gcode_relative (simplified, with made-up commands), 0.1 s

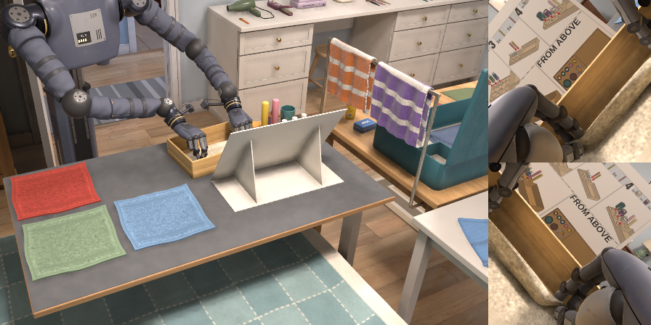R 584 112 45, 41 -8 -91, 91 13 40, 3, tips 17 34 123, 25 53 126, 5 52 124, -10 42 58, -22 41 53. L 617 279 44, 41 -8 -91, -79 47 -40, 2, tips 15 -37 124, 24 -54 126, 7 -55 126, -10 -41 59, -21 -41 54. Base. Camera 1759 -908 1004, -58 61 -53, 71 70 3

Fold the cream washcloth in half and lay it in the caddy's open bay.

T1 G91 G1 X0.0 Y0.0 Z0.0 A0.0 B0.0 C0.0 S29.8
T1 M100 (thumb) -0.5 -2.1 0.1
T1 M100 (index) -0.5 5.0 -0.6
T1 M100 (middle) 0.8 4.2 -0.3
T2 G91 G1 X0.0 Y0.0 Z0.0 A0.0 B0.0 C0.0 S28.3
T2 M100 (thumb) -0.1 2.4 -0.5
T2 M100 (index) -0.8 -3.8 -0.3
T2 M100 (middle) 0.2 -2.3 -0.3
T2 M100 (ring) 0.0 0.4 2.2
T2 M100 (little) -1.0 0.3 -0.3
